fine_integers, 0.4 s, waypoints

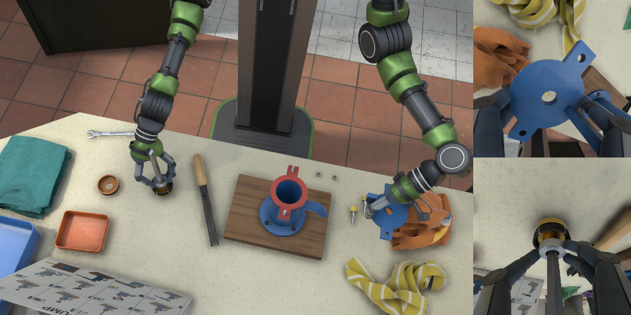R 528 -245 58, 36 30 -88, -64 77 0, 34, tips 0 -26 145, 12 26 146, -12 24 146. L 551 370 160, 12 -17 -98, 48 -85 20, 66, tips 0 43 143, 12 -41 145, -12 -39 145. Camera 1038 64 1277, -45 -8 -89, -18 98 1
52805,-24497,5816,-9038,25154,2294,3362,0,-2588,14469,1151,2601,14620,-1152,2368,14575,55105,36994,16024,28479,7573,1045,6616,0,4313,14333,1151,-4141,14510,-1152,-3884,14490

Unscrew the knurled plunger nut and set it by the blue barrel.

52721,-24389,5895,-2647,26369,708,4233,0,-2979,14480,1151,3020,14621,-1151,2772,14577,55073,36969,16243,28479,7568,1063,5145,0,1413,13734,1151,-2062,14275,-1151,-2339,14327
